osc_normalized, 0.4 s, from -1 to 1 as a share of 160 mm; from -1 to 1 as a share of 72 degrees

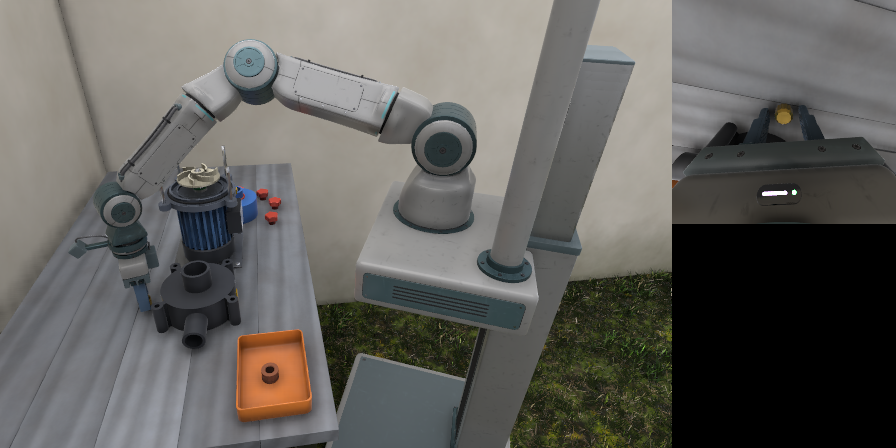R 614 254 778, -1 1 -100, 68 -74 -1, 42. Base. Camera 33 814 1401, 24 -82 -52, -96 -29 2

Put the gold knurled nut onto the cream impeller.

[-0.002, -0.001, -0.006, 0.000, 0.000, 0.000, 0.24, 0.000, 0.000, 0.000]
